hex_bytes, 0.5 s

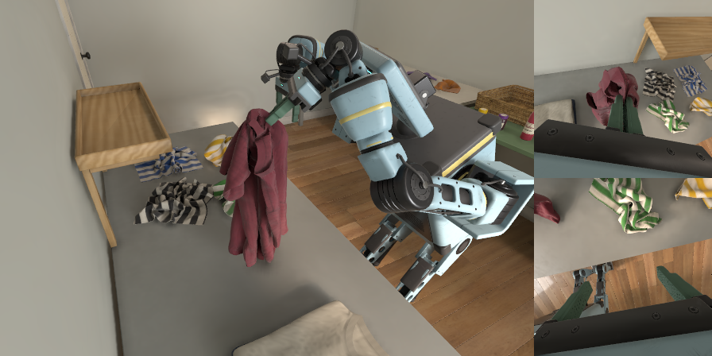R 74 458 1114, -1 100 0, -44 0 90, 110. L 11 296 687, -71 70 -1, -1 0 100, 3. Base. Camera 1611, 0 56 83, 100 0 0

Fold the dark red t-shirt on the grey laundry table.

7FF7FF5C880080080000099A80166A800800800FFF800800800
